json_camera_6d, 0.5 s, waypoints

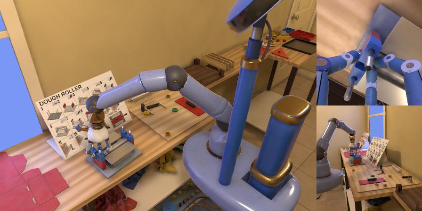R -260 210 1131, -5 85 52, 69 -35 64, 21, tips 0 -26 147, 11 10 143, -9 10 142. Base. Camera 909, -1 -82 -58
{"arm": {"position": [-0.260, 0.210, 1.131], "rotation": [-0.724, -0.395, 0.566, 0.688, -0.347, 0.637], "gripper": 0.021, "thumb": [0.000, -0.026, 0.147], "index": [0.011, 0.010, 0.143], "middle": [-0.009, 0.010, 0.142]}, "base": [0.000, 0.000, 0.000]}

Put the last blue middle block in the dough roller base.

{"arm": {"position": [-0.260, 0.199, 1.123], "rotation": [-0.724, -0.395, 0.566, 0.688, -0.348, 0.637], "gripper": 0.042, "thumb": [0.000, -0.030, 0.147], "index": [0.024, 0.014, 0.146], "middle": [-0.024, 0.015, 0.147]}, "base": [0.000, 0.000, 0.001]}
